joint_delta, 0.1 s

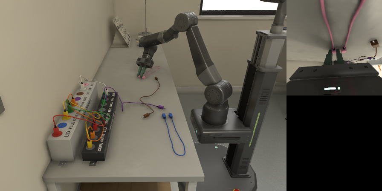R joints 45 42 67 43 87 66, 503 -294 18, 35 62 -70, -87 50 0, 13. Torso joints 253. Base. Camera 494 1053 567, -1 -89 -46, -100 1 0

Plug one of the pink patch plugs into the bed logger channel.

R501490492499513512487 B500500500
